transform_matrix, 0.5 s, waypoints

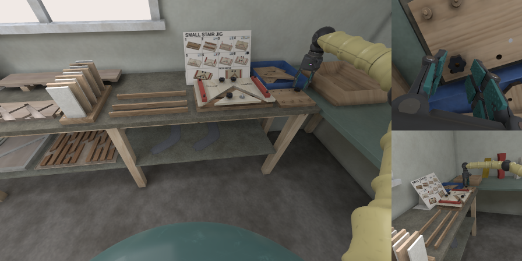R 918 -630 58, -1 -1 -100, 54 84 -1, 43. Base. Head -2 45. Camera 132 -4 493, 71 -3 -71, -4 -100 0
matrix: -0.844 0.536 -0.005 0.918 0.536 0.844 -0.012 -0.630 -0.002 -0.013 -1.000 0.058; gripper: 0.043
base: 0.000 0.000 0.000
head: -0.041 0.784

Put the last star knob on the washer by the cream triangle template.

matrix: -0.840 0.543 -0.006 0.918 0.543 0.840 -0.011 -0.629 -0.001 -0.012 -1.000 0.032; gripper: 0.040
